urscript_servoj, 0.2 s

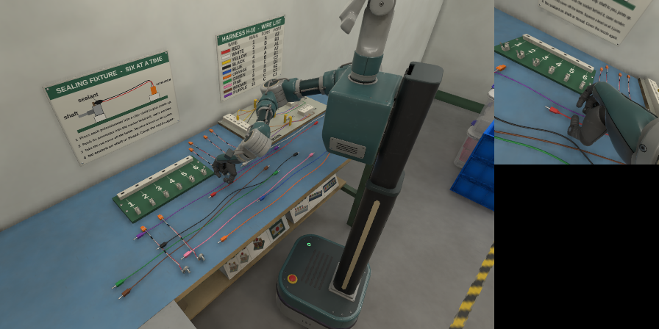R joints 70 -2 -97 106 30 -98 127, 413 214 846, 7 28 -96, 96 -26 0, 8, tips 18 30 107, 18 64 108, 6 43 74, -10 40 66, -21 39 59. Torso joints 659. Base. Camera -66 868 1608, 38 -66 -65, -87 -49 -1
servoj([1.2232, -0.0300, -1.7003, 1.8454, 0.5208, -1.7060, 2.2224])
rq_move(233)
set_thumb([0.018, 0.030, 0.107])
set_index([0.018, 0.064, 0.108])
set_middle([0.006, 0.043, 0.074])
set_ring([-0.010, 0.040, 0.066])
set_little([-0.021, 0.039, 0.059])
set_torso([0.659])
set_base([0.000, 0.000, 0.0000])

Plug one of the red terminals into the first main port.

servoj([1.1680, -0.0771, -1.6761, 1.7602, 0.4711, -1.7020, 2.1683])
rq_move(234)
set_middle([0.006, 0.043, 0.075])
set_ring([-0.010, 0.041, 0.065])
set_torso([0.661])
